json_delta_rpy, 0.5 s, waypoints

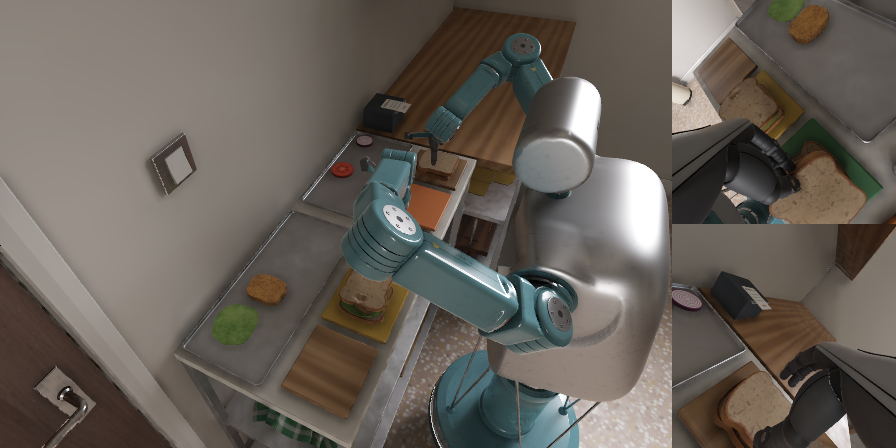R 429 -344 89, 2 -16 -99, 17 -97 16, 69, tips 15 5 124, 21 89 125, 4 89 125. L 427 30 103, -1 -57 -82, -1 -82 57, 4, tips 15 -37 125, 21 -55 126, 4 -57 126. Base. Camera 198 718 864, 34 -62 -71, -90 -44 -4

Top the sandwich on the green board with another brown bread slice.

{"right": {"position": {"x": 0.3, "y": 0.0, "z": -0.3}, "thumb": {"thumb_x": 0.2, "thumb_y": 0.6, "thumb_z": 0.0}, "index": {"index_x": -0.1, "index_y": -0.6, "index_z": 0.0}, "middle": {"middle_x": 0.0, "middle_y": 0.2, "middle_z": 0.0}}, "left": {"position": {"x": 0.4, "y": 13.7, "z": -28.3}, "rotation": {"roll": 3.7, "pitch": 0.1, "yaw": 0.0}, "grip": 0.01, "thumb": {"thumb_x": 0.2, "thumb_y": -1.8, "thumb_z": -0.4}, "index": {"index_x": -0.4, "index_y": 1.8, "index_z": -1.1}, "middle": {"middle_x": 0.1, "middle_y": 0.9, "middle_z": -0.8}}}
